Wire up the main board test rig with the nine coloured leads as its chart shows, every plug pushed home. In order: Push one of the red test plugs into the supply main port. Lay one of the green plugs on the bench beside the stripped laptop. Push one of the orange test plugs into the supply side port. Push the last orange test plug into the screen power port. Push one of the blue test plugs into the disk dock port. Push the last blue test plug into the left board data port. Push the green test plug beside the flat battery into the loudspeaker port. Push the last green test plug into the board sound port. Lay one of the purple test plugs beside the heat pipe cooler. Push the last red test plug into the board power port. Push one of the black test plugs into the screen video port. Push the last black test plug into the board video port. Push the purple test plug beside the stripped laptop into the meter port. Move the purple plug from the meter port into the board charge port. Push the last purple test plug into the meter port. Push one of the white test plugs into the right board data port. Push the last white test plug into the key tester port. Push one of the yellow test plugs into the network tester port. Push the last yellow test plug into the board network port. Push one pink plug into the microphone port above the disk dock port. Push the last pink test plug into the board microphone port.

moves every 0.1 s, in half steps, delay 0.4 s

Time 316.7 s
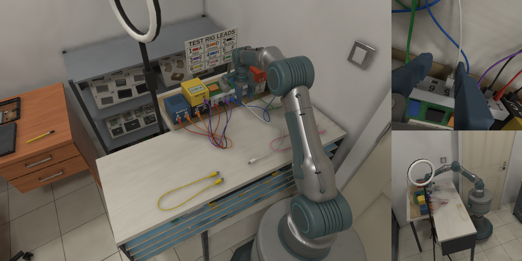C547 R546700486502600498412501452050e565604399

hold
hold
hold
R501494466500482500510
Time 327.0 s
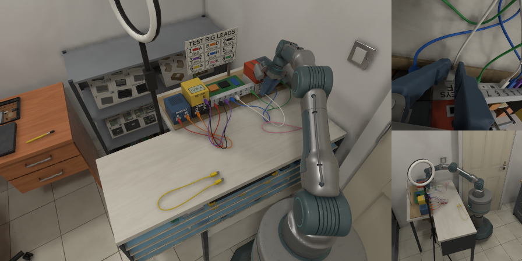C547 R578705505470595498414472458014e589622413

R495494506503502508500
R496494508508502502500
R495496511513502491500
R494494512508500494500
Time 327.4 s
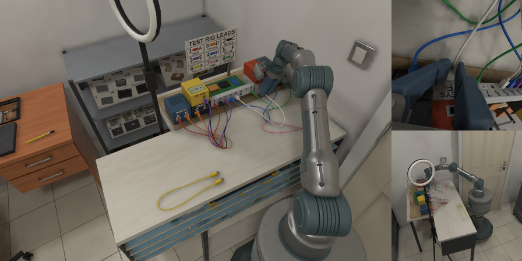C547 R578705505470595498414472458014e589622413

R494494512502500503500
hold
hold
hold
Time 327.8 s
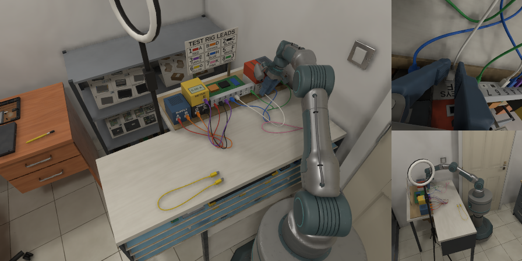C547 R577705505471596502413475458014e588620412

hold
R497498499
R498498497
R499498496
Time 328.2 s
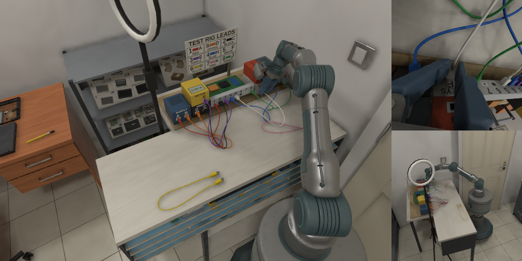C547 R577705506469595503413473458014e589620412

hold
hold
R498498497500500500526
hold
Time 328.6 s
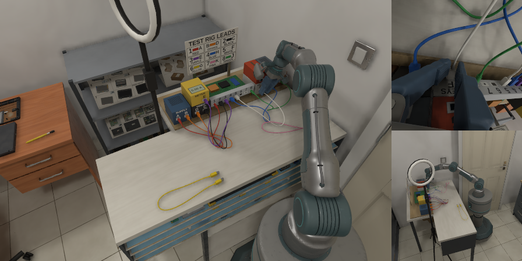C547 R577705506469595503413473458014e589620412

R499498498
hold
hold
hold
